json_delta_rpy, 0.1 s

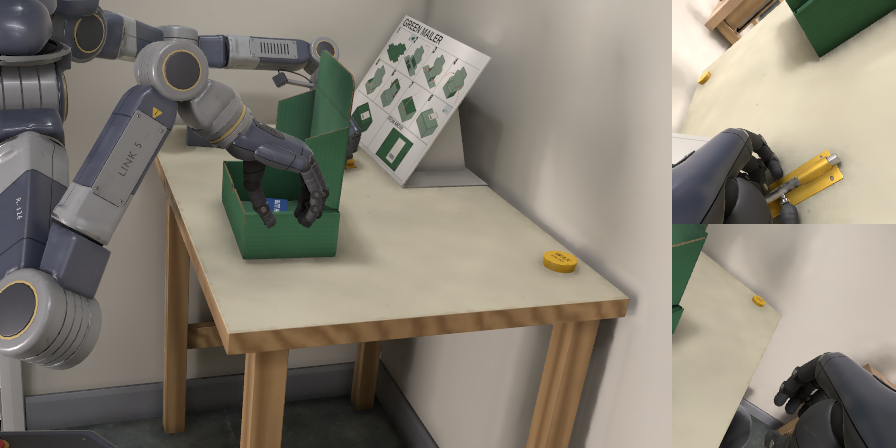R 410 -275 972, 17 3 -98, 97 15 17, 25, tips 15 27 124, 21 66 125, 4 66 125, -13 67 122, -28 69 109. L 573 379 796, 0 0 -100, -32 95 0, 16, tips 17 -25 107, 18 -67 107, 6 -44 68, -10 -40 61, -21 -39 55. Base. Camera 292 -1249 1389, 17 90 -40, 99 -14 9

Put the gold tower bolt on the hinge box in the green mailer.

{"left": {"position": {"x": 0.0, "y": 0.7, "z": 2.8}, "grip": 0.01}}
